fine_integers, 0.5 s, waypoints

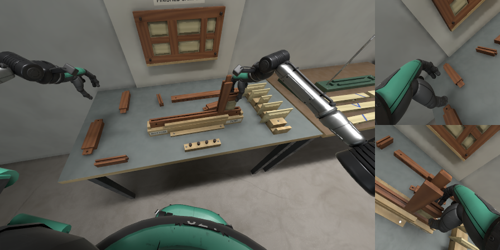R 631 -117 943, -3 2 -100, 92 39 -2, 42, tips 15 18 125, 23 75 125, 6 75 125, -10 40 66, -22 39 60. L 505 508 994, 18 3 -98, -97 -17 -18, 56, tips 15 -11 125, 23 -82 125, 6 -82 125, -10 -40 66, -21 -39 60. Base. Head 10 46. Camera 121 14 1319, 62 12 -78, 17 -99 -2
63052,-11715,94287,-17132,-25865,29,4219,1535,1799,12456,2337,7543,12523,627,7494,12496,-980,4026,6602,-2152,3945,5955,50536,50806,99413,-22969,19267,-1838,5562,1504,-1139,12471,2344,-8193,12508,604,-8211,12515,-999,-4037,6600,-2144,-3889,5977,0,0,0,1706,7959

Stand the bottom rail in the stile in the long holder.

63374,-15977,98215,-17137,-25864,26,4230,1522,1813,12456,2340,7575,12556,630,7486,12500,-982,4026,6611,-2136,3946,5961,50504,50774,99379,-22969,19267,-1838,5555,1526,-1187,12486,2345,-8175,12507,601,-8194,12512,-1002,-4042,6600,-2140,-3893,5969,0,0,0,1706,7959
